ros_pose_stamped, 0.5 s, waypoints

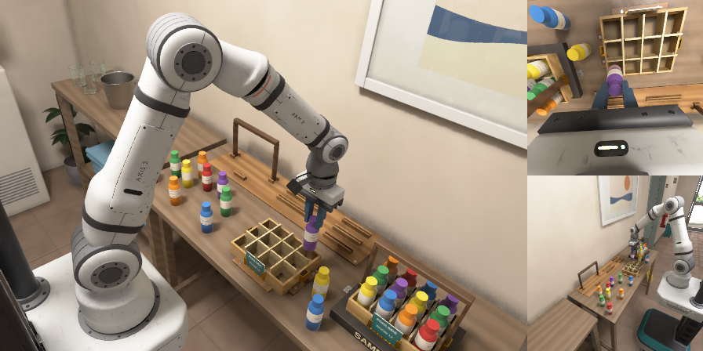R 512 -144 164, 1 0 -100, -2 100 0, 23. Base. Camera -86 -542 793, 58 57 -58, 73 -69 6
pose: {position: {x: 0.5118, y: -0.1443, z: 0.1637}, orientation: {x: -0.008, y: 1.000, z: 0.000, w: 0.004}}
gripper: {position: 0.0234}
base: {forward: 0.0000, left: 0.0000, turn_left: 0.000}

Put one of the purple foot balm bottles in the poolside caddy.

pose: {position: {x: 0.5109, y: -0.1421, z: 0.1230}, orientation: {x: -0.007, y: 1.000, z: 0.000, w: 0.004}}
gripper: {position: 0.0177}
